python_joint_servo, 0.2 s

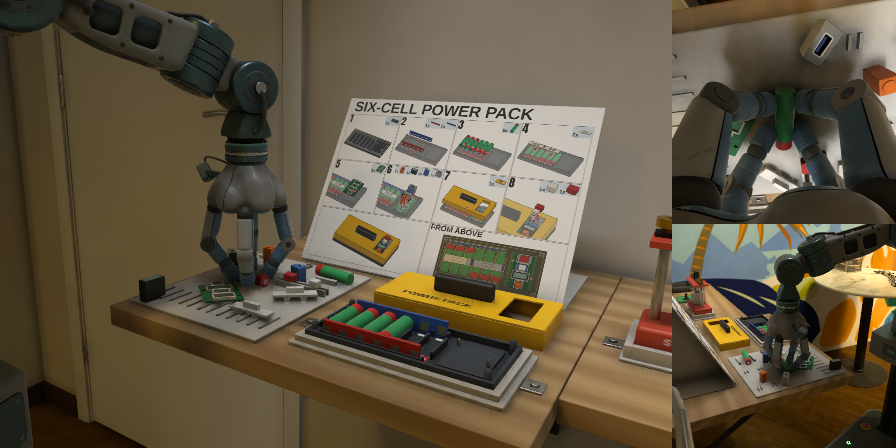R joints -54 96 39 79 0 62 31, 507 -169 823, 1 0 -100, 31 -95 0, 25, tips 0 -21 157, 24 0 157, 0 23 157, -22 0 157. Torso joints 491. Base. Camera -248 -485 1095, 94 23 -24, 24 -97 2
arm.servo_j([-0.951, 1.669, 0.678, 1.371, -0.007, 1.089, 0.540])
arm.gripper.move(0.025)
arm.move_thumb(0.000, -0.021, 0.157)
arm.move_index(0.024, 0.000, 0.157)
arm.move_middle(0.000, 0.023, 0.157)
arm.move_ring(-0.022, 0.000, 0.157)
torso.move(0.491)
base.move(0.000, 0.000, 0.000)

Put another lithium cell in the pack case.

arm.servo_j([-0.947, 1.665, 0.681, 1.368, -0.001, 1.095, 0.537])
arm.gripper.move(0.010)
arm.move_thumb(0.000, -0.013, 0.153)
arm.move_index(0.011, 0.000, 0.152)
arm.move_middle(0.000, 0.009, 0.151)
arm.move_ring(-0.010, 0.000, 0.151)
